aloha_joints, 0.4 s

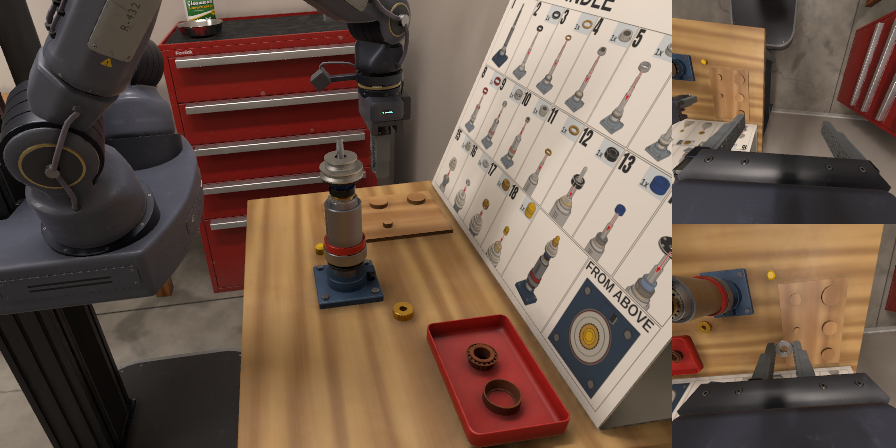R joints -9 39 10 93 -30 58 36, 493 -109 144, 0 0 -100, 1 100 0, 25. L joints -14 17 3 83 -20 86 20, 452 185 342, 0 0 -100, 0 100 0, 110. Torso joints 504. Base. Camera 337 -831 481, 9 85 -52, 99 -14 -5
[-0.248, 0.297, 0.053, 1.452, -0.350, 1.504, 0.342, 1.00, -0.150, 0.685, 0.170, 1.619, -0.530, 1.012, 0.621, 0.22, 0.504, 0.000, 0.000, 0.000]

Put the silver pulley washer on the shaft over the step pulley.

[-0.248, 0.298, 0.053, 1.451, -0.350, 1.504, 0.342, 1.00, -0.116, 0.453, 0.199, 1.650, -0.455, 1.192, 0.512, 0.00, 0.504, 0.000, 0.000, 0.000]
